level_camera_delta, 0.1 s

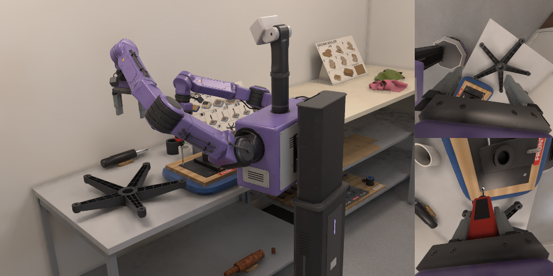R -160 665 1962, -16 98 -11, 64 2 -77, 46. L -293 465 1581, 0 100 0, -87 0 49, 94. Base. Camera 1600, -2 34 94, 100 6 0

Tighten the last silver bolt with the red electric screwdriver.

R498510499498500500490 L498501501500500500500 B500500500
